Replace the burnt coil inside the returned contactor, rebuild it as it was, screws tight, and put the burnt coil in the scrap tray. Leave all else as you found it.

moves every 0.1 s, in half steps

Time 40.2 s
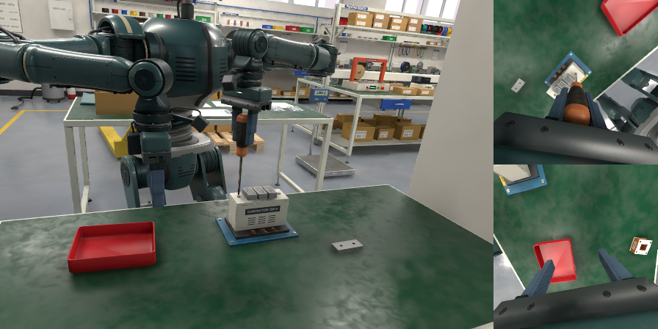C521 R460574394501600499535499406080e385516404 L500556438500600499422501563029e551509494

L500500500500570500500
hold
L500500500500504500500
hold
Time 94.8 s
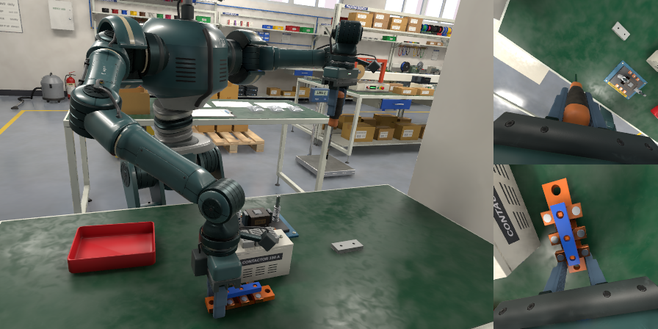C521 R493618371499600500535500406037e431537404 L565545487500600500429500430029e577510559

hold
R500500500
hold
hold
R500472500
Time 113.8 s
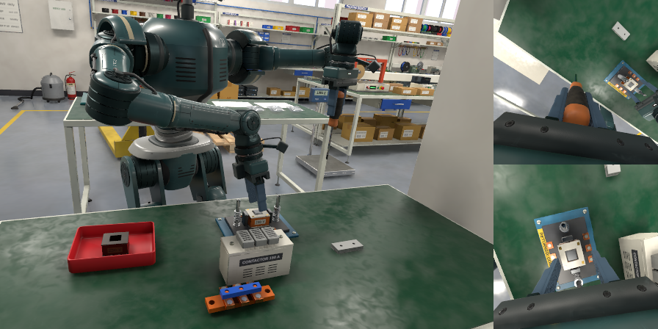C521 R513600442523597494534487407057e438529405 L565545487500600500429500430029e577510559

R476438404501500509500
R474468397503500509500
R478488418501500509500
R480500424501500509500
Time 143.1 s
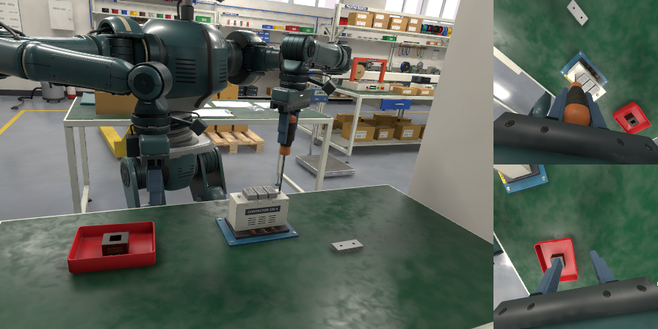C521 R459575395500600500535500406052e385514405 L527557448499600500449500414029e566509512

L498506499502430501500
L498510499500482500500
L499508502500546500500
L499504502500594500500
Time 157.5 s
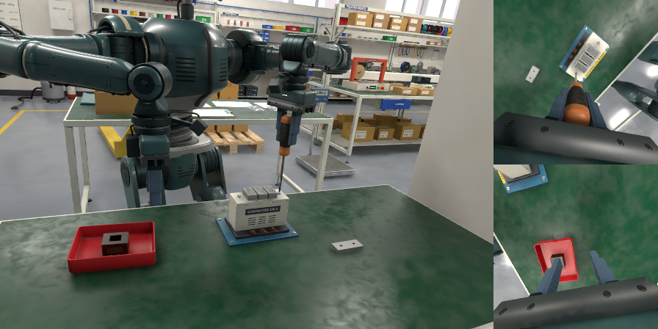C521 R459576395500600500535500406052e385514405 L527557448500600500432500573029e566508512

L500498500500384500500
L500498500501384498500
L500500500501382498500
L500500500500384500500
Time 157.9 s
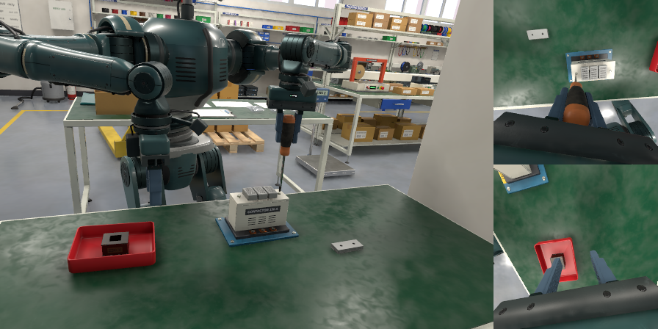C521 R459575395500600500535500406052e385514405 L527557448500600500401500484029e566507512

L500500500500382500500
L500500500502382501500e499486502
L500500500502382501500
L500502500501392498500
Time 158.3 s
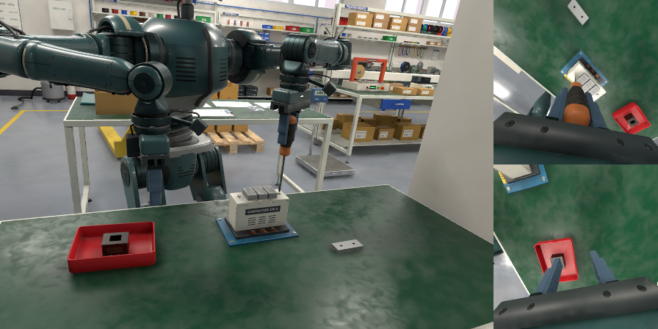C521 R459575395500600500535500406052e385513405 L527557448499600501449500414029e566505513

L499508502501432498500
L500510500500484500500
L500508500500542500500
L500504500500590500500
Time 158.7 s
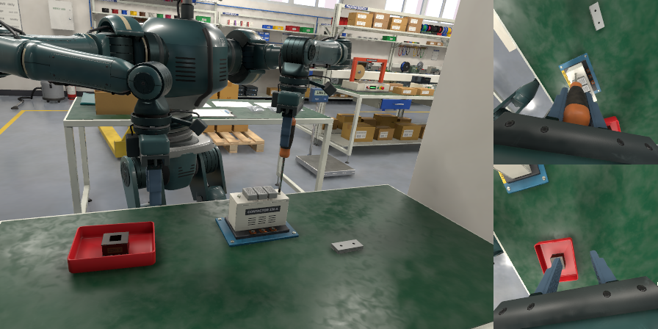C521 R459575395500600500535500406052e385513405 L527558448499600500464500407029e566505513

L500504500500612500500
L500504500502614501500
L500504500500614500500
L501504503500616500500
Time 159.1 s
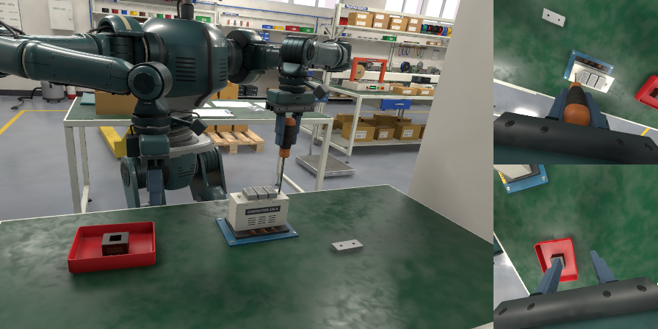C521 R459575395500600500535500406052e385513405 L527558448500600501407500463029e566507512

L502504501500618500500
L502504501500618500500
L500504500500616500500
L500504500500616500500
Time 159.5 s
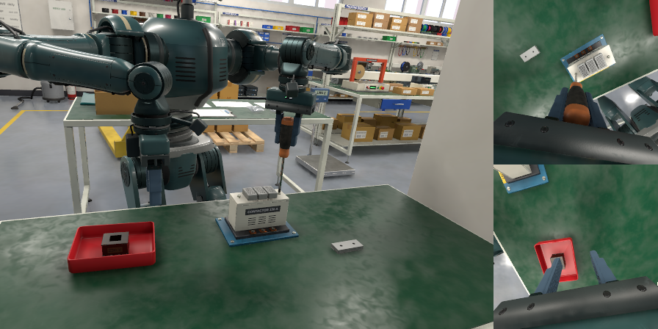C521 R459575395500600500535500406052e385513405 L527558448500600500411500546029e566509512

L500504500500616500500
L502504501500616500500
L502504501500618500500
L500504500500616500500
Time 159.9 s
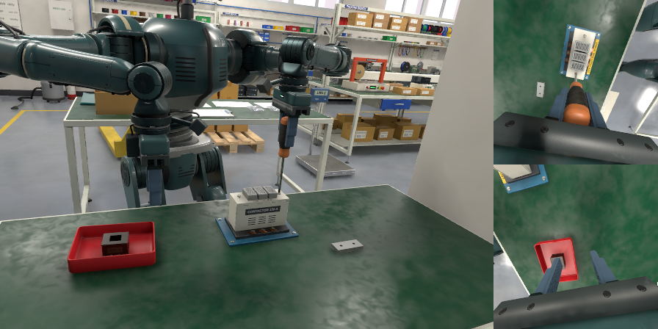C521 R459575395500600500535500406052e385513405 L527558448500600500476500597029e566510512

L500504500500618500500e500502500
L500504500500610500500
L500504500500572500500
hold
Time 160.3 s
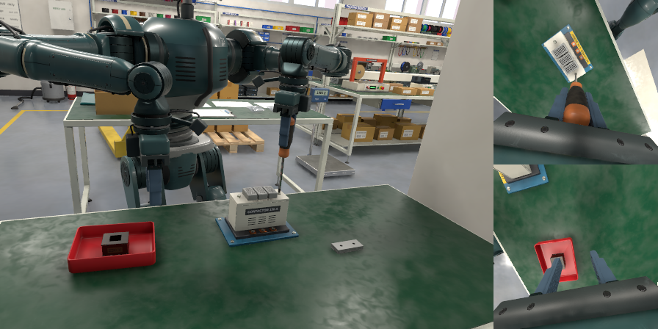C521 R459575395500600500535500406052e385513405 L527558448499600499544501590029e566511512

hold
hold
L500502500500500500500
L500498500500494500500
L500488500500494500500
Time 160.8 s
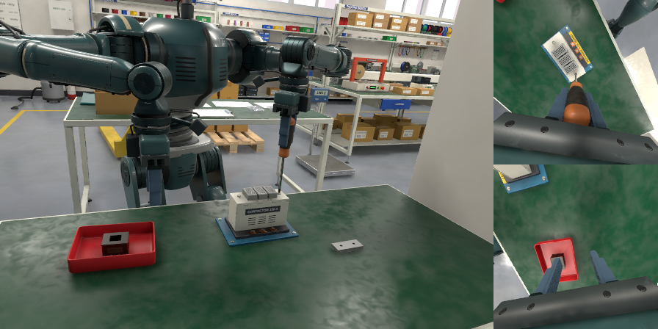C521 R459575395500600500535500406052e385513405 L527558448499600500544501590029e566511512

L500478500500496500500
L498470499500494500500
L496470499501486498500
L490482497501462498500
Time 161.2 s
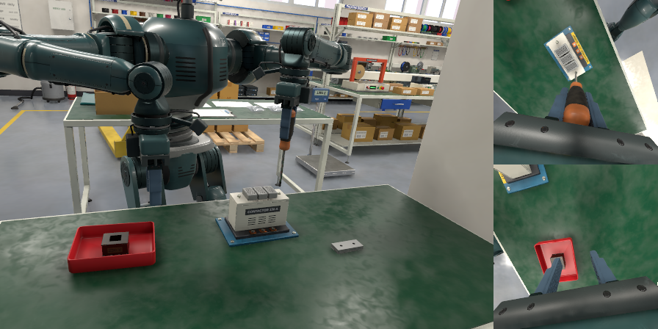C521 R459575395500600500535500406052e385513405 L527553448500600500538500593029e566508512

L483494495500434500500
L478498491500410500500
L474500490500398500500e488488484
L471500491500390500500e486484483
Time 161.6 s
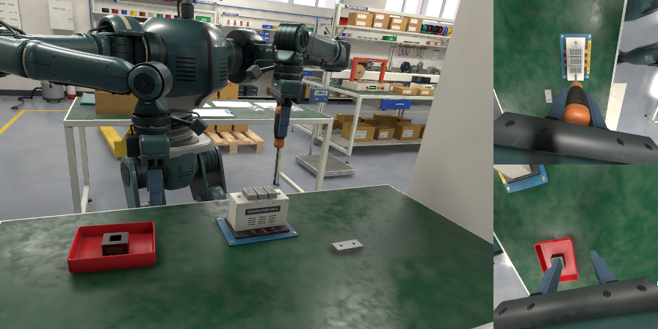C521 R459575395500600500535500406052e385513405 L522552446500600500477500597029e563506509

L469500490500388500500
L471498491500390500500
L471500491500388500500
L471500491500388500500
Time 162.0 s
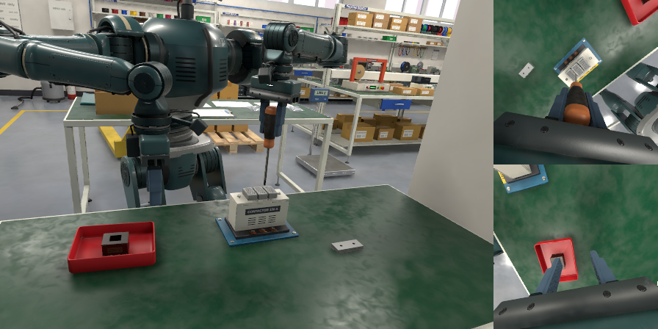C521 R459575395500600500535500406052e385513405 L516552444500600500413500548029e560503505

L469500490500388500500
L471498491500388500500
L471500491500388500500
L472500489500390500500
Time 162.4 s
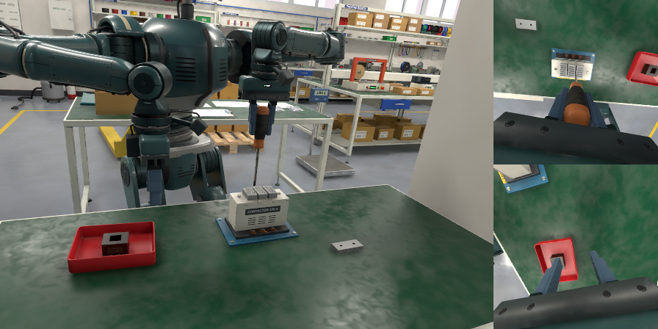C521 R459575395500600500535500406052e385513405 L509552442499600500406499467029e557501501

L469498490503390499500e478478483
L471498491503392499500
L474500490500400500500
L479500493500424500500
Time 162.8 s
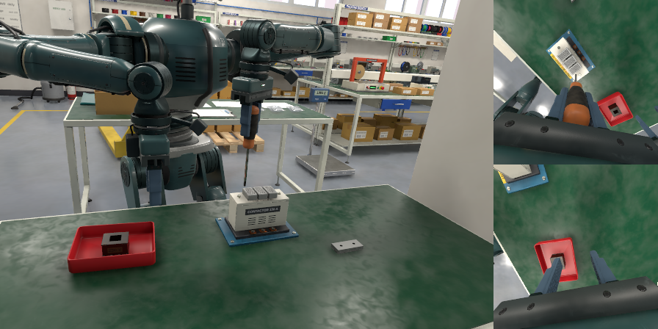C521 R459575395500600500535500406052e385513405 L503552440499600501457500410029e552497498

L487500496500452500500
L494498498500476500500
L498498499500492500500
L500500500
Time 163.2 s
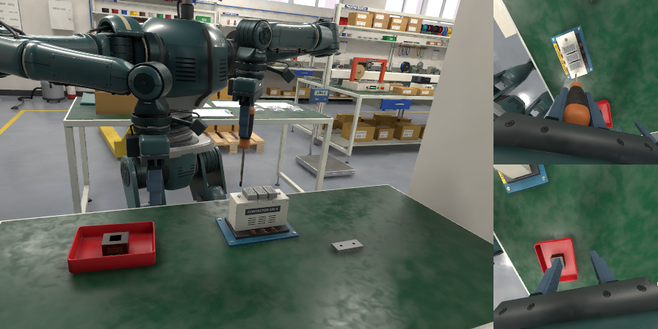C521 R459575395500600500535500406052e385513405 L501552440499600500479500402029e551496497

hold
hold
hold
L499510496500536500500
L499520491500574500500
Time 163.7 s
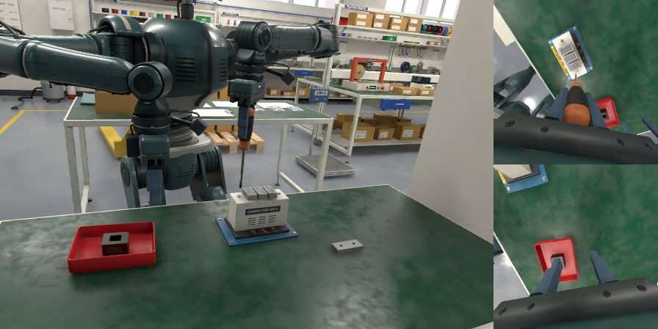C521 R459575395500600500535500406052e385513405 L501554439499600501462500408029e551497496

L497520491500588500500
L498514493500582500500
L499508497500550500500
L500508500500518500500
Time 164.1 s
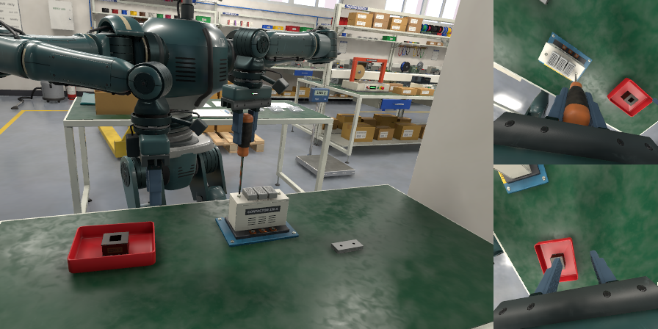C521 R459575395500600500535500406052e385513405 L501556438500600501424501435029e550501495

L500510500
L500510500500508500500
L500506500500548500500
L500504500500592500500
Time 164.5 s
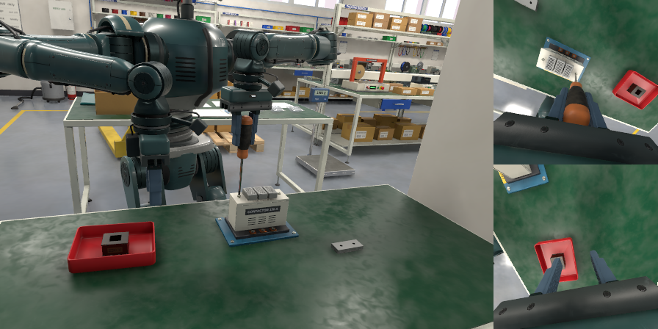C521 R459575395500600500535500406052e385513405 L501558438500600501410500456029e550502495

L500504500500614500500
L502504501500616500500
L502504501499616502500
L500504500499618502500
